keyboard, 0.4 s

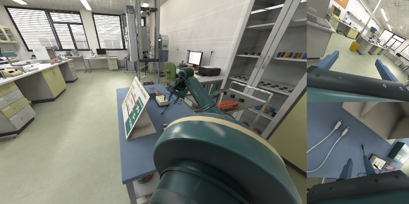R 126 323 599, -20 93 32, -83 -34 45, 32. L -490 253 -335, -91 7 41, 37 -31 87, 110. Base. Head -59 29. Camera 494, 0 49 87, 100 0 0

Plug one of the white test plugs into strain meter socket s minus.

R> d10 f4 s38 k10 e9 j9
